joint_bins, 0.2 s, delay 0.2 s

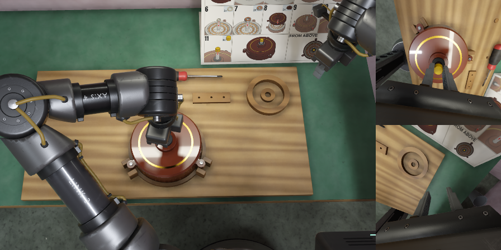R joints 118 -4 -125 61 -71 42 -77, 618 -65 179, 0 0 -100, 77 -64 0, 40. L joints 128 47 -121 132 -72 17 76, 406 310 139, 0 0 -100, 100 -9 0, 21. Torso joints 696. Base. Camera 66 209 1088, 36 5 -93, 12 -99 0

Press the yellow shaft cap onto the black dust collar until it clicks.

128 129 129 130 128 127 129 92 130 128 129 128 127 130 129 1 128 128 128 128
